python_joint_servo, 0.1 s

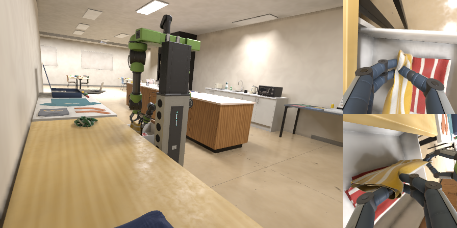R joints -69 -19 107 -5 -72 76, 297 56 805, 76 10 -64, 64 -23 73, 0, tips 0 -5 142, 12 7 144, -12 7 145. L joints -24 0 93 21 -74 103, 481 43 794, 24 22 -94, -5 -97 -24, 0, tips 0 6 141, 12 -12 146, -12 -11 145. Torso joints 675. Base. Camera -1279 907 1309, 77 -60 -21, -60 -80 7
right.servo_j([-1.208, -0.328, 1.862, -0.087, -1.259, 1.318])
right.gripper.move(0.000)
right.move_thumb(0.000, -0.005, 0.142)
right.move_index(0.012, 0.007, 0.144)
right.move_middle(-0.012, 0.007, 0.145)
left.servo_j([-0.426, 0.007, 1.616, 0.370, -1.287, 1.794])
left.gripper.move(0.000)
left.move_thumb(0.000, 0.006, 0.141)
left.move_index(0.012, -0.012, 0.146)
left.move_middle(-0.012, -0.011, 0.145)
torso.move(0.675)
base.move(0.000, 0.000, 0.000)

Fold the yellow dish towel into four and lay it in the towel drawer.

right.servo_j([-1.202, -0.336, 1.866, -0.082, -1.255, 1.310])
right.move_thumb(0.000, 0.013, 0.131)
right.move_index(0.012, -0.008, 0.137)
right.move_middle(-0.012, -0.009, 0.137)
left.servo_j([-0.432, 0.009, 1.612, 0.368, -1.281, 1.797])
left.move_thumb(0.000, -0.012, 0.132)
left.move_index(0.012, 0.007, 0.136)
left.move_middle(-0.012, 0.006, 0.137)
